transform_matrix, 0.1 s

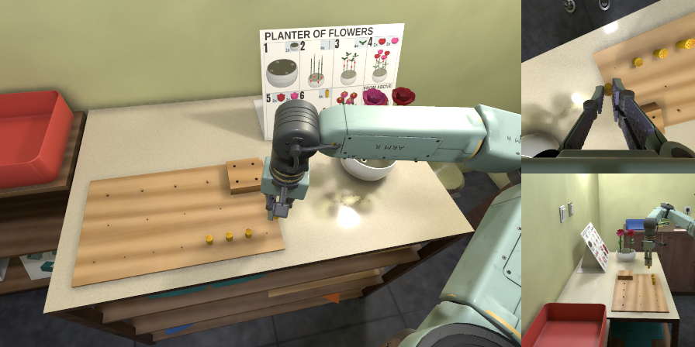R 531 168 88, 0 0 -100, 3 100 0, 13. Base. Camera 229 197 629, 59 3 -81, 13 -99 6
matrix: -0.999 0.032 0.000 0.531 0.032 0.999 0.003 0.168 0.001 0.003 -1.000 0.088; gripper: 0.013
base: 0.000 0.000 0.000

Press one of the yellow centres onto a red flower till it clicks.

matrix: -0.999 0.033 0.000 0.568 0.033 0.999 0.001 0.144 0.000 0.001 -1.000 0.123; gripper: 0.000
